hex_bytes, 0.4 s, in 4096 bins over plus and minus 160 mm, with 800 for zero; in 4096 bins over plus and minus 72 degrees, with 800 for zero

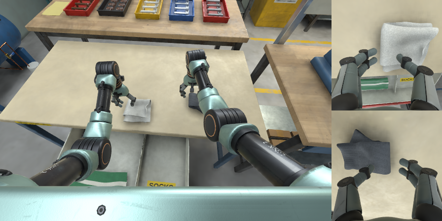R 140 646 505, 7 100 -2, -99 7 10, 56, tips 0 -37 146, 12 36 147, -12 36 146. L -209 647 443, 8 100 0, 99 -8 -12, 43, tips 0 31 146, 12 -29 147, -12 -29 147. Base. Head 0 58. Camera 1509, 0 85 53, 100 0 0

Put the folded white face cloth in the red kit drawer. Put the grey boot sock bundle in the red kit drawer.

8387D39617FF7F78008E08008008008008008008008008007C17909B580F7F3834A88800800800800800800800800800800800800800800
